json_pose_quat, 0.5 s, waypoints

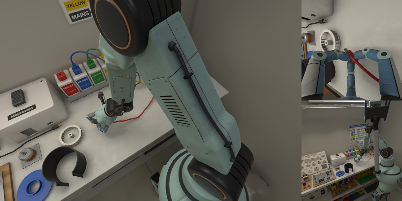R 402 242 50, 32 52 -79, -42 -67 -62, 12, tips 0 -13 130, 14 5 132, -14 6 132. Base. Head -32 58. Camera 28 174 695, 45 -28 -85, -53 -85 0
{"arm": {"position": [0.402, 0.242, 0.050], "rotation": [0.313, -0.909, 0.262, -0.089], "gripper": 0.012, "thumb": [0.000, -0.013, 0.130], "index": [0.014, 0.005, 0.132], "middle": [-0.014, 0.006, 0.132]}, "base": [0.000, 0.000, 0.000], "head": [-0.557, 1.011]}

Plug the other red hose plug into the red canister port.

{"arm": {"position": [0.402, 0.243, 0.073], "rotation": [0.325, -0.917, 0.213, -0.091], "gripper": 0.000, "thumb": [0.000, -0.012, 0.131], "index": [0.002, 0.002, 0.124], "middle": [-0.002, 0.004, 0.124]}}
